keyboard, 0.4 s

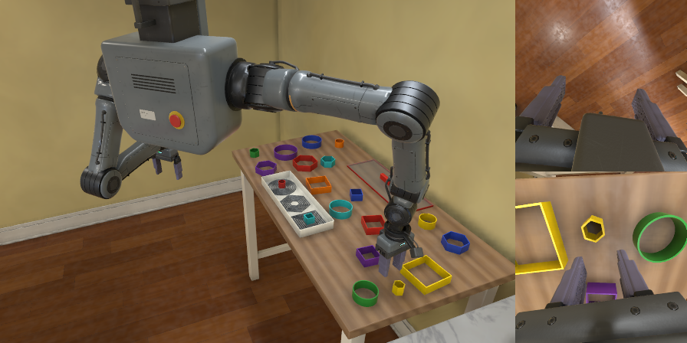R 346 825 822, 0 100 0, -89 0 -46, 43. L -398 782 1346, 0 100 0, 89 0 -47, 94. Base. Camera 1753, -2 51 86, 100 5 0

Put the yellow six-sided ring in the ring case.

R> d18 f6 s27 q1
